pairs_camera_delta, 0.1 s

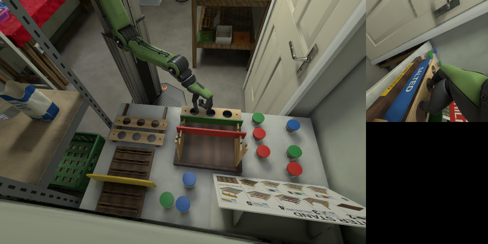R 85 -47 786, 0 89 47, 99 8 -14, 13, tips 15 28 124, 15 69 125, 6 44 66, -10 38 58. Base. Camera 741, -6 -52 -85

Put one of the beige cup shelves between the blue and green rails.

position x=+3 y=+3 z=+0 rotation rx=+0.9 ry=-0.3 rz=+0.6 grip=-13 thumb thumb_x=+1 thumb_y=+12 thumb_z=-3 index index_x=+1 index_y=-11 index_z=-3 middle middle_x=+0 middle_y=+0 middle_z=+0 ring ring_x=+0 ring_y=+0 ring_z=+0 | base forward=+0 left=+0 turn_left=+0.0
